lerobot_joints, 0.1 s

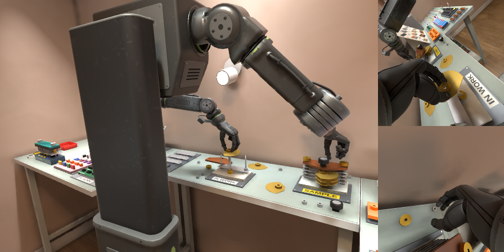R joints 9 43 -15 83 11 -67 69, 493 -476 90, 0 1 -100, 59 -81 -1, 26, tips 12 20 104, 20 59 106, 6 59 105, -8 34 55, -18 33 50. L joints 56 17 -92 93 70 -45 -25, 373 -98 126, 0 0 -100, 12 99 0, 18, tips 12 -22 104, 20 -52 106, 5 -53 105, -9 -35 47, -18 -35 43. Torso joints 883. Base. Camera -497 -403 425, 85 48 -20, 47 -88 -8
{"right_j1.pos": 9.4, "right_j2.pos": 43.0, "right_j3.pos": -14.9, "right_j4.pos": 82.6, "right_j5.pos": 10.5, "right_j6.pos": -67.0, "right_j7.pos": 68.6, "right_grip.pos": 33, "right_thumb_x.pos": 12.2, "right_thumb_y.pos": 19.8, "right_thumb_z.pos": 104.4, "right_index_x.pos": 20.0, "right_index_y.pos": 59.1, "right_index_z.pos": 105.6, "right_middle_x.pos": 5.5, "right_middle_y.pos": 58.6, "right_middle_z.pos": 105.2, "right_ring_x.pos": -8.1, "right_ring_y.pos": 33.9, "right_ring_z.pos": 55.3, "right_little_x.pos": -17.9, "right_little_y.pos": 32.7, "right_little_z.pos": 49.9, "left_j1.pos": 55.5, "left_j2.pos": 17.2, "left_j3.pos": -92.4, "left_j4.pos": 92.8, "left_j5.pos": 70.4, "left_j6.pos": -45.1, "left_j7.pos": -24.6, "left_grip.pos": 22, "left_thumb_x.pos": 12.4, "left_thumb_y.pos": -22.1, "left_thumb_z.pos": 104.3, "left_index_x.pos": 19.8, "left_index_y.pos": -52.5, "left_index_z.pos": 105.7, "left_middle_x.pos": 4.9, "left_middle_y.pos": -53.0, "left_middle_z.pos": 105.0, "left_ring_x.pos": -8.9, "left_ring_y.pos": -35.3, "left_ring_z.pos": 47.1, "left_little_x.pos": -18.3, "left_little_y.pos": -35.2, "left_little_z.pos": 42.9, "t1.pos": 882.7, "forward.pos": 0.0, "left.pos": 0.0, "turn_left.pos": 0.0}

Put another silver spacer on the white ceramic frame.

{"right_j1.pos": 18.7, "right_j2.pos": 37.3, "right_j3.pos": -15.4, "right_j4.pos": 62.3, "right_j5.pos": 4.5, "right_j6.pos": -62.3, "right_j7.pos": 72.7, "right_grip.pos": 33, "right_thumb_x.pos": 12.3, "right_thumb_y.pos": 19.6, "right_thumb_z.pos": 104.4, "right_index_x.pos": 20.0, "right_index_y.pos": 59.1, "right_index_z.pos": 105.6, "right_middle_x.pos": 5.5, "right_middle_y.pos": 58.3, "right_middle_z.pos": 105.2, "right_ring_x.pos": -8.2, "right_ring_y.pos": 33.9, "right_ring_z.pos": 54.7, "right_little_x.pos": -17.7, "right_little_y.pos": 32.8, "right_little_z.pos": 50.0, "left_j1.pos": 55.5, "left_j2.pos": 17.2, "left_j3.pos": -92.3, "left_j4.pos": 92.8, "left_j5.pos": 70.4, "left_j6.pos": -45.2, "left_j7.pos": -24.6, "left_grip.pos": 4, "left_thumb_x.pos": 14.8, "left_thumb_y.pos": -35.9, "left_thumb_z.pos": 100.3, "left_index_x.pos": 18.4, "left_index_y.pos": -43.7, "left_index_z.pos": 102.8, "left_middle_x.pos": 4.6, "left_middle_y.pos": -48.5, "left_middle_z.pos": 103.4, "left_ring_x.pos": -9.0, "left_ring_y.pos": -35.5, "left_ring_z.pos": 46.8, "left_little_x.pos": -18.0, "left_little_y.pos": -35.3, "left_little_z.pos": 43.0, "t1.pos": 882.8, "forward.pos": 0.0, "left.pos": 0.0, "turn_left.pos": 0.0}
